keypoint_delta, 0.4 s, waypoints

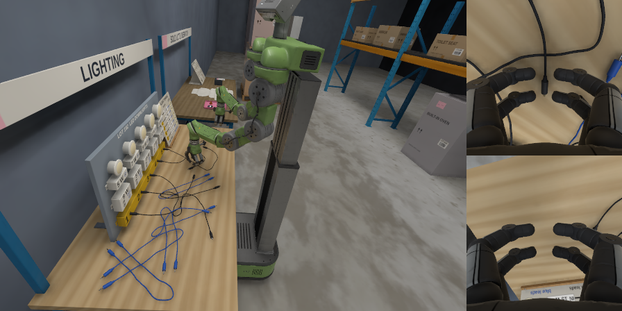R -37 718 1552, 0 100 0, -17 0 -99, 22, tips 18 -19 131, 18 19 131, -18 19 131, -18 -20 131. L -171 822 1160, 0 100 0, 70 0 -71, 22, tips 18 19 131, 18 -19 131, -18 -19 131, -18 19 131. Base. Camera 1636, 5 54 84, 100 -10 0

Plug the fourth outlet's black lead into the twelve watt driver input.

R500500500499500495500500504t500500500i500500500m500501500r500500500 L501539498496500503503500497t500500500i500500500m500500500r500500500 B500500500
